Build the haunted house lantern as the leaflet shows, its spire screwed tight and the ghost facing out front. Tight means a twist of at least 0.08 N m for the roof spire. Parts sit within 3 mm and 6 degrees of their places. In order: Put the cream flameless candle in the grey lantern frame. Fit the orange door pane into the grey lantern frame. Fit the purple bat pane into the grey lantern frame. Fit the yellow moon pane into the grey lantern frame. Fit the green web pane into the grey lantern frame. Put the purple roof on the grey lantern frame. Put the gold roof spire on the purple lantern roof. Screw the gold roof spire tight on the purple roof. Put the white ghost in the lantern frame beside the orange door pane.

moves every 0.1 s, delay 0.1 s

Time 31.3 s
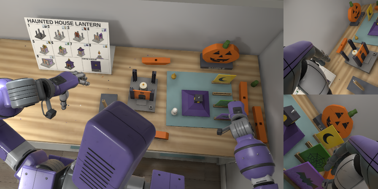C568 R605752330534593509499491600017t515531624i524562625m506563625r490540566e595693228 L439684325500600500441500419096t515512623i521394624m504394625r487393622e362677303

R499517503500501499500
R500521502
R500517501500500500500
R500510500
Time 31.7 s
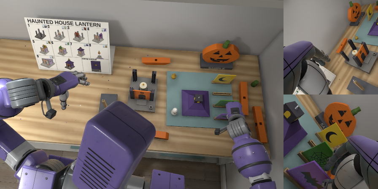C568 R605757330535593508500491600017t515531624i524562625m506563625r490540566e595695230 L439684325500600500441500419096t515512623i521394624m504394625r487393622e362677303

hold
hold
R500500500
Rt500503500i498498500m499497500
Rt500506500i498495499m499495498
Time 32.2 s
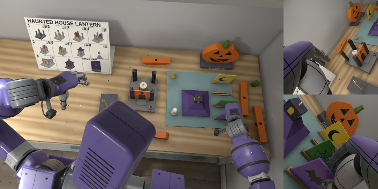C568 R605760330535593509499491600017t515531624i524562625m506563625r490540566e595695231 L439684325500600500441500419096t515512623i521394624m504394625r487393622e362677303

Rt500506500m499495498
Rt501507499i499495499m499495498
Rt501509498i499495498m499495497
Rt501509498i499495498m500495498
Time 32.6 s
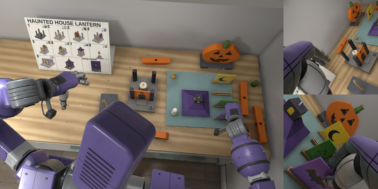C568 R605760330535593509499491600003t516539624i521556624m504557623r490540566e595695231 L439684325500600500441500419096t515512623i521394624m504394625r487393622e362677303

Rt501510497i500495498m500495497
Rt501511496i500495498
hold
hold
R500493500
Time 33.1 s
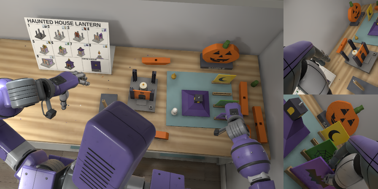C568 R605760330535593509499491600000t516541624i522556624m504555622r490540566e595695231 L439684325500600500441500419096t515512623i521394624m504394625r487393622e362677303

R500485500
R500482499
R500483499
R500490499
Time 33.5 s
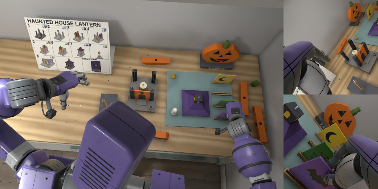C568 R605755330535593509499491600000t516541624i522556624m504555622r490540566e595694230 L439684325500600500441500419096t515512623i521394624m504394625r487393622e362677303

hold
hold
R498488501500496500500
R495475502500491500500
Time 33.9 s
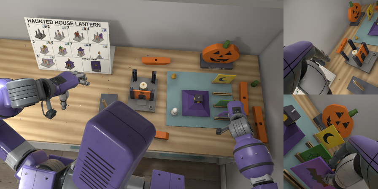C568 R605752330535593509499491600000t516541624i522556624m504555622r490540566e595693229 L439684325500600500441500419096t515512623i521394624m504394625r487393622e362677303

R487465505499486499500
R478462509499483499500
R471465512499481499500
R465468514498480499500
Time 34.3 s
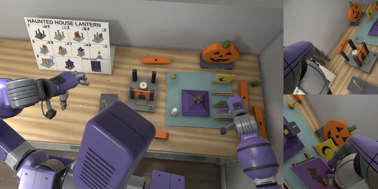C568 R600739332534593514481492598000t516541624i522556624m504555622r490540566e595691228 L439684325500600500441500419096t515512623i521394624m504394625r487393622e362677303

R462473515498481499500
R459476517499481499500e502509525
R459480517499482499500e501506527
R458483517499482499500
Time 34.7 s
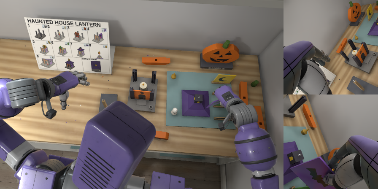C568 R583727339530593522453495588000t516541624i522556624m504555622r490540566e595695237 L439684325499600500441500419096t515512623i521394624m504394625r487393622e362677304

R456485518499481499500
R457487518499481499500
R456489519500481499500
R455491519500481499500
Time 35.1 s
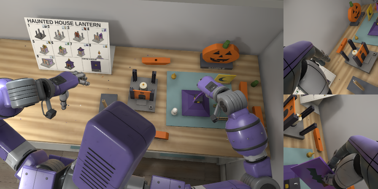C568 R564720347525593528430497572000t516541624i522556624m504555622r490540566e594697251 L439684325500600500441500419096t515512623i521394624m504394625r487393622e362677304

R455493519500481498500
R455495518500482498500
R455496518500482499500
R456498518500482499500e482500536
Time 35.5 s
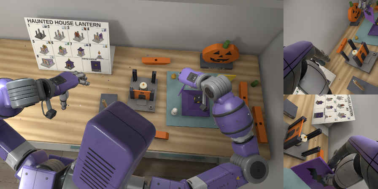C568 R544717355519592534413499549000t516541624i522556624m504555622r490540566e589700269 L439684325499600500441500419096t515512623i521394624m504394625r487393622e362677304

R455502519501481499500e479499536
R455505519501481498500
R458509517501482499500
R465513515501484499500
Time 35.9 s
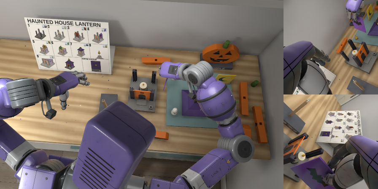C568 R525717363510592539403501523000t516541624i522556624m504555622r490540566e580700285 L439684325499600500441500419096t515512623i521394624m504394625r487393622e362676304

R476517510501487499500
R487516505501491499500
R495511502
R499504501500499500500
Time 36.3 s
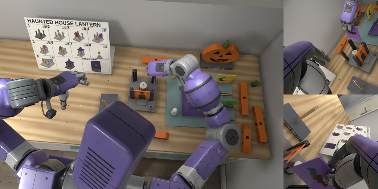C568 R513724368504591541400503504000t516541624i522556624m504555622r490540566e572704292 L439684325499600500441500419096t515512623i521394624m504394625r487393622e362677304

hold
R500499500
hold
hold
R500502499500500499500
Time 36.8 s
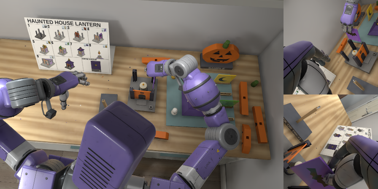C568 R513725368504591541400503503000t516541624i522556624m504555622r490540566e572704293 L439684325500600500441500419096t515512623i521394624m504394625r487393622e362677304

R500505499
R500506498500500499500
R500507497
R500506497
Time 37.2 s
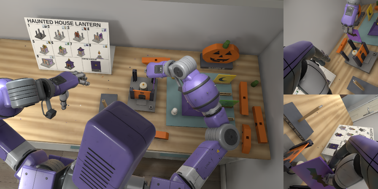C568 R513727367505591541400504503000t516541624i522556624m504555622r490540566e572705292 L439684325500600500441500419096t515512623i521394624m504394625r487393622e362677303

R500506497
R500506500498500500500
R500509504496500500500
R500514507494500501500
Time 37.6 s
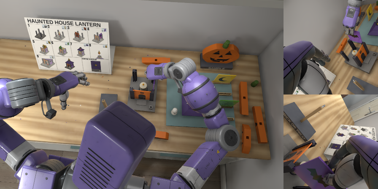C568 R513730367505592539400504503000t516541624i522556624m504555621r490540566e573706292 L439684325500600500441500419096t515512623i521394624m504394625r487393622e362677304

R501522508493500501500
R501532506495500501500
R501540503498500500500e498514498
R500540501
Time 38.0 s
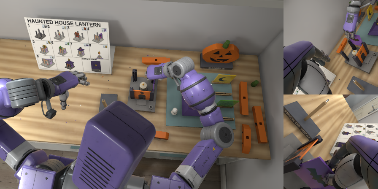C568 R513741369504595532400503502000t516541624i522556624m504555621r490540566e569709294 L439684325500600500441500419096t515512623i521394624m504394625r487393622e362677304

R500535500500500500500
R500527500
R500518500
R500509500
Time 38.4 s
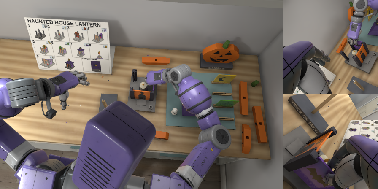C568 R513755370504595532400503502000t516541624i522556624m504555621r490540566e568716293 L439684325500600500441500419096t515512623i521394624m504394625r487393622e362677304

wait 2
Rt501508498i500496499m500497499
R500499500t500503499i500499499m500499499
R500498500t500499500i500501500m500501500
R500495500i500501500m500501500
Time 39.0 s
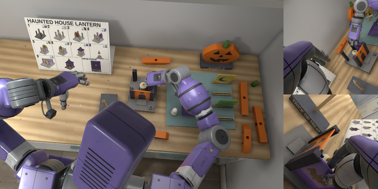C568 R513756370504595532400503502000t516541624i522556624m504555622r490540566e568717292 L439684325500600500441500419096t515512623i521394624m504394625r487393622e362677304

R502484500500503500500t500498500i500502500m500502500
R506475500501506500500t500498500i500502500m500502500
R518474502502511501500i500502500m500502500
R530478504502516501500t500498500m500501500
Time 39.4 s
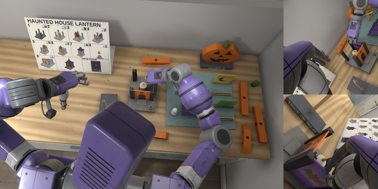C568 R514750370505595532400503506005t516538624i522560624m504557622r490540566e570714292 L439684325500600500441500419096t515512623i521394624m504394625r487393622e362677304

R537484505502519501500t499495500i501501501m501502502
R540489505503519501500t499494500i501502501m502502502e518491482
R541493505503519501500m502503502
R542496505503519500500i501501500
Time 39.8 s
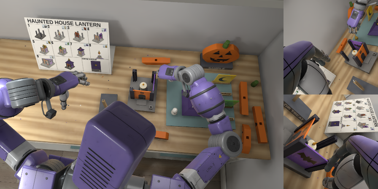C568 R530742372512594533405501532012t515534624i523561625m505560624r490540566e577710285 L439684325500600500441500419096t515512623i521394624m504394625r487393622e362677304

R542498505503519500500i501501500m501502501
R542499506503519500500
R542500506504519499500
R542501506503520499500
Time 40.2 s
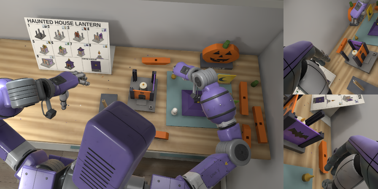C568 R548741374521592532418499558016t515531624i524562625m506562625r490540566e582709278 L439684325500600500441500419096t515512623i521394624m504394625r487393622e362677304

R542502505503519499500
R542502506503519499500
R543503506503520498500e504497494
R543504506503520498500e503497496
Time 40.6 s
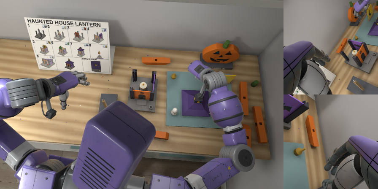C568 R567741377531591529438496578016t515531624i524563625m506562625r490540566e585709274 L439684325500600500441500419096t515512623i521394624m504394625r487393622e362677304

R542505506503519498500
R542506506503519498500
R540507506502519497500
R540509507502519497500
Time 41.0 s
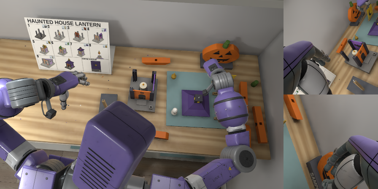C568 R586743379540589522463494593016t515531624i524563625m506562625r490540566e585709274 L439684325500600500441500419096t515512623i521394624m504394625r487393622e362677304

R539511507502519497500
R535513506502517498500
R525513505502513498500
R515512503501509498500
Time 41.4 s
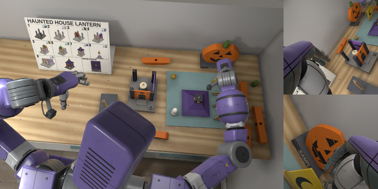C568 R603748381548587512490492599016t515531624i524563625m506562625r490540566e582711278 L439684325500600500441500419096t515512623i521394624m504394625r487393622e362677304

R507508502501505498500
hold
hold
hold
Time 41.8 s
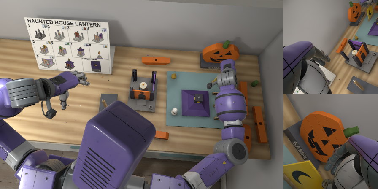C568 R607751382550586509499491600016t515531624i524563625m506562625r490540566e581712280 L439684325500600500441500419096t515512623i521394624m504394625r487393622e362677304

R499510501499500500500
R499518502
R499521502
R500518501
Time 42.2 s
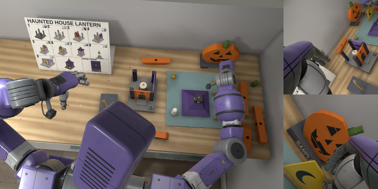C568 R607755383550586508499492600016t515531624i524563625m506562625r490540566e580714281 L439684325500600500441500419096t515512623i521394624m504394625r487393622e362677304

R500511500
hold
hold
Rt500502501i498498500m499497500
Rt500505500i498495498m499495498
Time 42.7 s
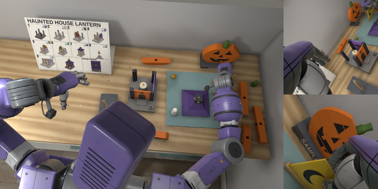C568 R607760383550586508499492600016t515531624i524563625m506562625r490540566e579716281 L439684325500600500441500419096t515512623i521394624m504394625r487393622e362677304

Rt500506500m499495498
Rt501508498i499495498m499495497
Rt501508498m499495497
Rt501508498i500497499m499495497
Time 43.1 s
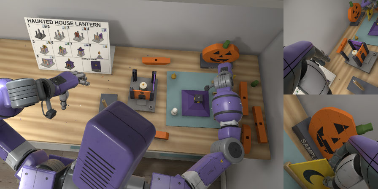C568 R607760383550586508499492600004t515538624i522557623m505557623r490540566e579716281 L439684325500600500441500419096t515512623i521394624m504394625r487393622e362677304

Ri500497500
Rt500507498m500495498
Rt500508498
Ri499495498m501495497
hold
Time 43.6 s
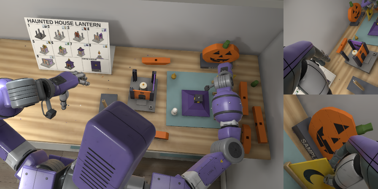C568 R607760383550586508499492600000t516540624i522556624m504555622r490540566e579716281 L439684325500600500441500419096t515512623i521394624m504394625r487393622e362677304

hold
R500493500
R500485499e504491499
R500482499
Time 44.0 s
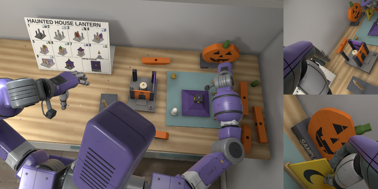C568 R607758383550586508499492600000t515540624i521555623m505555621r490540566e579715281 L439684325500600500441500419096t515512623i521394624m504394625r487393622e362677304

R500484499
R500490500500501501500
hold
R500500500500500500500
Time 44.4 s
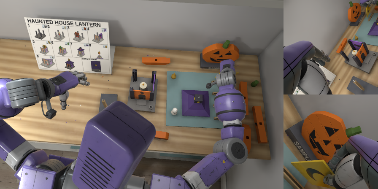C568 R607753382550586508499492600000t515540624i521555623m505554621r490540566e580712280 L439684325500600500441500419096t515512623i521394624m504394625r487393622e362677304

hold
R499498499
R493489500499500500500
R485478501498501500500
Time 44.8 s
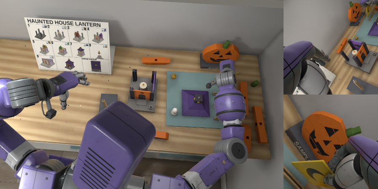C568 R606752382550586507499492600000t515540624i521555623m505554620r490540566e580712280 L439684325500600500441500419096t515512623i521394624m504394625r487393622e362677304

R471471502498501499500
R460471502497502499500
R452472502496502500500
R449475502496502500500e489490518
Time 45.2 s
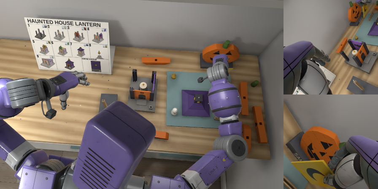C568 R593740383551586503501495600000t515540624i521555623m505554620r490540566e579709283 L439684325500600500441500419096t515512623i521394624m504394625r487393622e362677304

R447478502496502499500e486489520
R446480503496502499500
R445481503496501500500
R445483503496501500500
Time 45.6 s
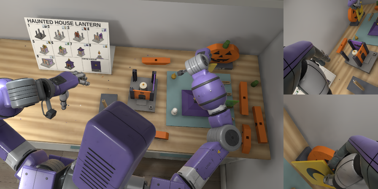C568 R570731383552586498504501600000t515540624i521555623m505554620r490540566e573705291 L439684325500600500441500419096t515512623i521394624m504394625r487393622e362677304

R447485502497502500500
R447486502497502500500
R444487502496502500500e467489524
R445488502496502499500e464485524
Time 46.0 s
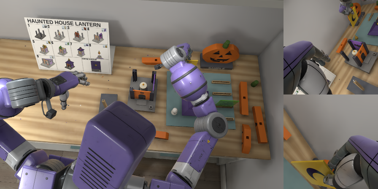C568 R547724384552585492506505600000t515540624i521555623m505554620r490540566e562702302 L439684325499600500441499419096t515512623i521394624m504394625r487393622e362677304

R445490503496501499500
R444491503497501500500
R444494502497502500500
R445496502497502500500
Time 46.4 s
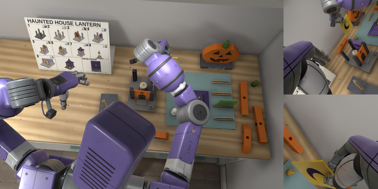C568 R523720385552584487508511599000t515540624i521555623m505554620r490540566e545697311 L439684325499600500441499419096t515512623i521394624m504394625r487393622e362677304

R448501502497501500500
R455507502497501500500
R467512501e471496504
R482514501499500499500e486496501
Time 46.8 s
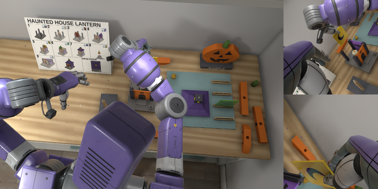C568 R501722385552583481510515598000t515540624i521555623m505554620r490540566e525694316 L439684325499600500441500419096t515512623i521394624m504394625r487393622e362677304

R492510500499500500500e493497501
hold
hold
hold
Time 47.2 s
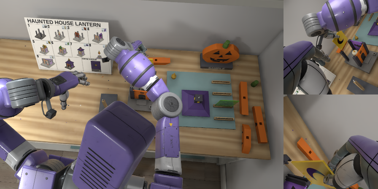C568 R498725385552583480511516598000t515540624i521555623m505554620r490540566e521693316 L439684325500600500441500419096t515512623i521394624m504394625r487393622e362677304

R500503500
R499506500500501501500e499500501
R498507501e498497501
R497506501500500500500e499496500
R497506500e498498501
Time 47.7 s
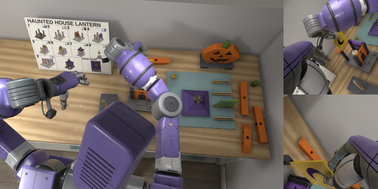C568 R498727385551583480512517598000t515540624i521555623m505554620r490540566e521693316 L439684325500600500441500419096t515512623i521394624m504394625r487393622e362677304

R497505500e499499500
R500506500500500502500e505499499
R503508500500500504500e510501499
R507514499500500506500
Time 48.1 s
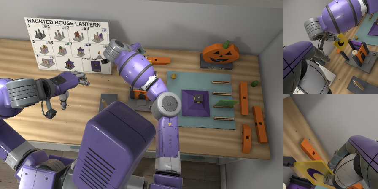C568 R497730385551584480511517598000t515540624i521555623m505553620r490540566e521692316 L439684325500600500441500419096t515512623i521394624m504394625r487393622e362677304

R508522499501500507500
R507531499501500505500
R504539500500500503500
R501540500
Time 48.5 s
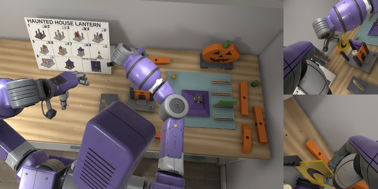C568 R500739385544588481510517598000t515540624i521555623m505553620r490540566e528698316 L439684325500600500441500419096t515512623i521394624m504394625r487393622e362677304

R500535500
R500527500
R500517500
R500509500
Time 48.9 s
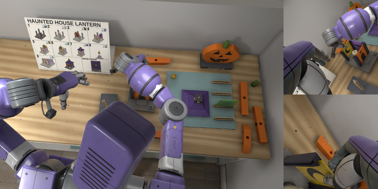C568 R500754385543588480510517598000t515540624i521555623m505553620r490540566e528706315 L439684325500600500441500419096t515512623i521394624m504394625r487393622e362677304

hold
hold
R500500500t500506498m500498500
R500499500t500502500i500499500m500499500
R500498500t500499500i500501500m500501500
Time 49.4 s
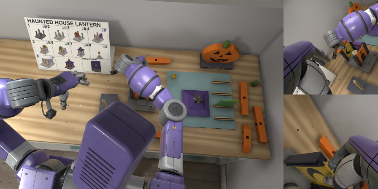C568 R500756385543588481509517598000t515539624i521555623m505553621r490540566e528707314 L439684325500600500441500419096t515512623i521394624m504394625r487393622e362677304

R500495500t500499500i500501500
R502485499501500501500t500498500i500502500m500502500e506490501
R506476497501500502500t500498500i500503500m500503500e514486500
R521472493502500504500t500498500
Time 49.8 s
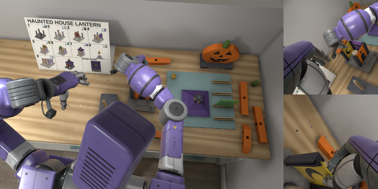C568 R500753385542589481509517598004t515537625i521557623m505555621r490540566e529705315 L439684325500600500441500419096t515512623i521394624m504394625r487393622e362677304

R535475487503499506500t500494500i501504501m501504502
R546479484503499508500i502503501m501504503
R551485482503499508500i502502501m501503503
R552489481503499508500m501502502e555501469
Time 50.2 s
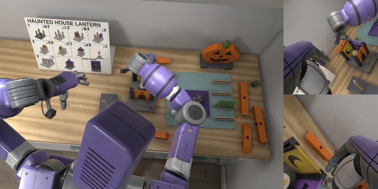C568 R513743380535592485507513599013t515532625i522561624m505560623r490540566e547703310 L439684325500600500441500419096t515512623i521394624m504394625r487393622e362677304

R550493481503499508500i501501501m501502502e550500466
R551495481503500508500
R551496482503500508500
R552497482503499508500
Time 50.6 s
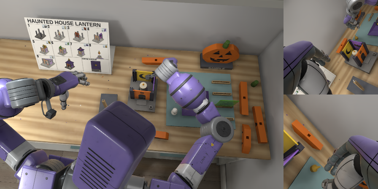C568 R534739372524597491504508600017t515531625i524562625m507562625r490540566e569703295 L439684325500600500441500419096t515512623i521394624m504394625r487393622e362677304

R552498481503499508500
R551500481503499508500
R551501482503499508500e525496456
R552502482503500508500
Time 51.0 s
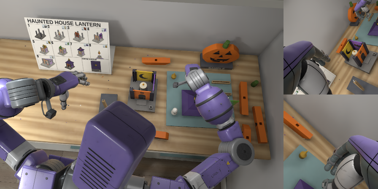C568 R556738365512599496502504600017t515531625i524562625m507563626r490540566e584705277 L439684325500600500441500419096t515512623i521394624m504394625r487393622e362677304

R551503482504500508500
R551505481504499508500
R551506482503499508500
R551509482503499508500
